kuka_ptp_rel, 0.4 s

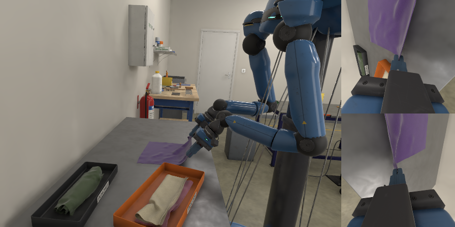R joints -23 -32 128 -16 -61 -64, 366 -153 64, 62 0 -78, 78 0 62, 2. L joints -38 -24 122 -24 -68 -50, 379 92 57, 62 0 -78, -78 1 -62, 2. Torso joints 756. Base. Camera 414 1003 469, 7 -97 -24, -100 -8 5

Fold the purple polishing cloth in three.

R: PTP_REL {A1 -0.24, A2 -0.72, A3 0.01, A4 0.24, A5 0.61, A6 -0.01}
R: GRIP(0.3)
L: PTP_REL {A1 -0.66, A2 -0.53, A3 -0.10, A4 -0.45, A5 0.32, A6 0.93}
L: GRIP(0.0)
